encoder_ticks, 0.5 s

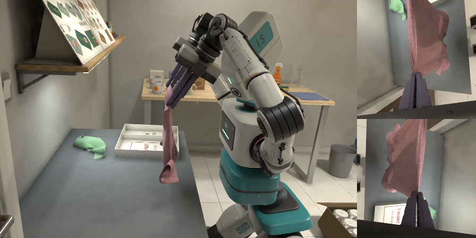R joints 144 20 -77 89 115 -104 -8, 368 -35 378, 50 10 -86, 87 -10 49, 4. L joints 152 46 -90 98 121 -103 -31, 378 192 377, 49 -14 -86, -87 -3 -49, 3. Torso joints 193. Base. Camera 451 1064 632, -10 -94 -33, -99 9 5
3690,2272,1168,3058,3358,861,1960,4,3779,2574,1022,3158,3427,880,1696,3,193,0,0,2048

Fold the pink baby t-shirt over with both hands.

3693,2270,1170,3056,3356,860,1961,4,3782,2571,1024,3154,3425,877,1696,4,193,0,0,2048
